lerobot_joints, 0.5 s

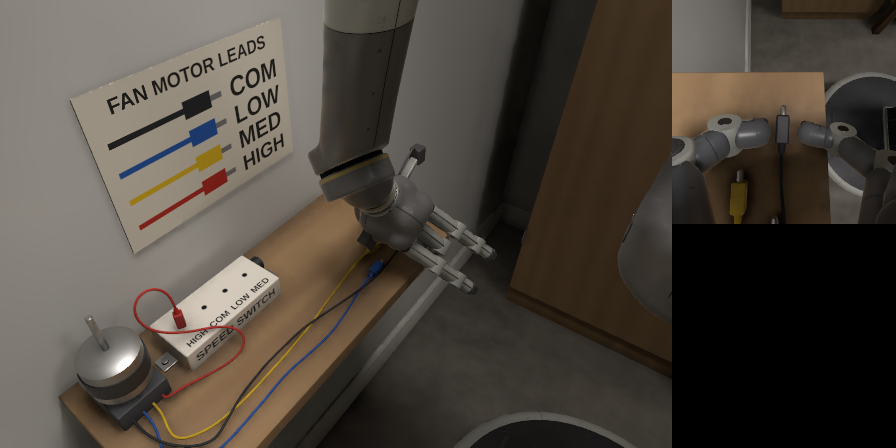R joints -43 55 -21 120 -37 32 -131, 448 7 855, -1 -57 -82, -100 2 0, 23, tips 0 -24 157, 30 123 159, 0 22 159, -30 125 157. Torso joints 872. Camera 146 535 1399, 51 -57 -65, -76 -65 -3
{"j1.pos": -43.1, "j2.pos": 55.1, "j3.pos": -21.3, "j4.pos": 119.8, "j5.pos": -37.2, "j6.pos": 32.2, "j7.pos": -131.3, "grip.pos": 15, "thumb_x.pos": 0.0, "thumb_y.pos": -23.8, "thumb_z.pos": 156.5, "index_x.pos": 30.3, "index_y.pos": 122.7, "index_z.pos": 158.9, "middle_x.pos": 0.0, "middle_y.pos": 22.2, "middle_z.pos": 159.0, "ring_x.pos": -30.3, "ring_y.pos": 124.7, "ring_z.pos": 157.0, "t1.pos": 872.2}

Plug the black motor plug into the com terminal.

{"j1.pos": -43.1, "j2.pos": 55.6, "j3.pos": -21.1, "j4.pos": 119.6, "j5.pos": -37.1, "j6.pos": 31.9, "j7.pos": -131.1, "grip.pos": 0, "thumb_x.pos": 0.0, "thumb_y.pos": -14.2, "thumb_z.pos": 152.9, "index_x.pos": 30.3, "index_y.pos": 115.0, "index_z.pos": 165.3, "middle_x.pos": 0.0, "middle_y.pos": 6.3, "middle_z.pos": 152.2, "ring_x.pos": -30.3, "ring_y.pos": 114.8, "ring_z.pos": 164.9, "t1.pos": 871.2}
